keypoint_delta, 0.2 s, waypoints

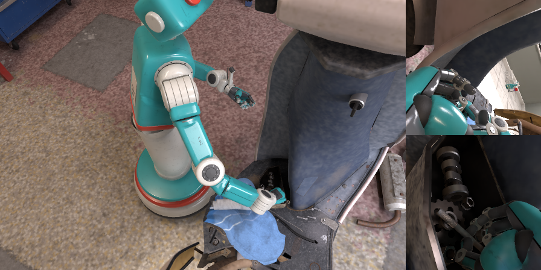R 138 1026 406, -1 100 7, 83 -3 56, 0, tips 11 24 72, 13 35 73, 4 29 42, -7 28 38, -14 28 34. L 61 784 636, 15 -25 -96, -86 -51 0, 12, tips 11 -16 72, 11 -46 73, 4 -29 49, -6 -26 43, -14 -26 39. Camera 1342, -9 83 56, 99 11 0

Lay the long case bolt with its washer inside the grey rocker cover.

R500500500496500497504500502t500498500i500501500m500500500r500499501l500500500 L500500500496498500504502500t500500500i500499500m500500500r500500500l500500500
